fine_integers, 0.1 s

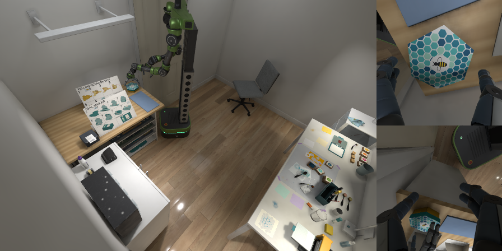R 368 -104 961, 14 10 -98, -88 46 -8, 80, tips 0 -50 145, 12 48 147, -12 48 146. L 552 50 938, 1 -1 -100, 95 31 1, 126, tips 0 86 140, 12 -84 140, -12 -84 141. Base. Camera 256 1865 2278, -17 -63 -76, -99 14 10
36807,-10432,96126,-15458,25338,94,8019,0,-4964,14518,1151,4764,14660,-1152,4766,14645,55167,5030,93840,18431,25258,-34,12610,0,8554,13956,1152,-8385,14050,-1151,-8429,14068,0,0,0

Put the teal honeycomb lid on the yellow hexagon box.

36827,-10413,96125,-15455,25330,84,8038,0,-4968,14523,1151,4754,14668,-1152,4757,14653,53699,4462,94167,18559,25441,-593,12610,0,8524,13988,1152,-8413,14014,-1151,-8493,14031,14,-18,-2
